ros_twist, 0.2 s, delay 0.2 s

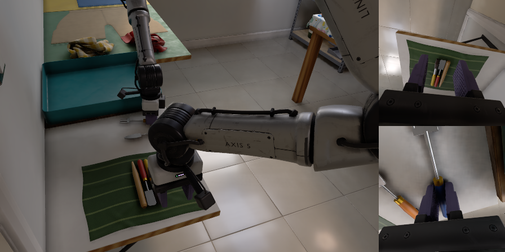R 6 -164 15, 1 0 -100, -50 -86 0, 15. L 168 261 174, 0 0 -100, 98 -20 0, 44. Base. Camera 371 590 677, -44 -63 -64, -84 55 4

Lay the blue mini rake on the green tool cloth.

right_twist: {linear: {x: 0.000, y: 0.000, z: 0.069}, angular: {x: 0.00, y: 0.00, z: 0.00}}
right_gripper: {position: 0.000}
left_twist: {linear: {x: 0.000, y: 0.000, z: 0.000}, angular: {x: 0.00, y: 0.00, z: 0.00}}
left_gripper: {position: 0.044}
cmd_vel: {linear: {x: 0.000, y: 0.000}, angular: {z: 0.00}}
